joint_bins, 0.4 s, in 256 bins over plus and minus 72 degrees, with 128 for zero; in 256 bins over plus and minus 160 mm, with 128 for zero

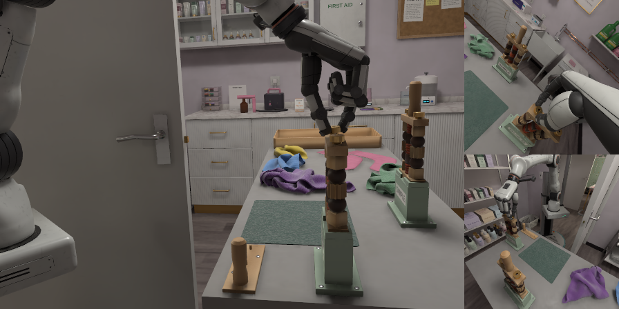R joints 47 18 83 -6 47 -23, 564 -479 1084, 2 -2 -100, 77 -64 3, 6, tips 14 47 177, 29 84 178, 10 64 99, -14 59 88, -30 58 80. Torso joints 465. Base. Camera -71 -904 1187, 65 74 -20, 74 -67 -5

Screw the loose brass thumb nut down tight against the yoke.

128 128 128 128 128 128 12 128 118 130 124 138 131 128 128 128 128 128 128 128 128 128 128 128 128 128
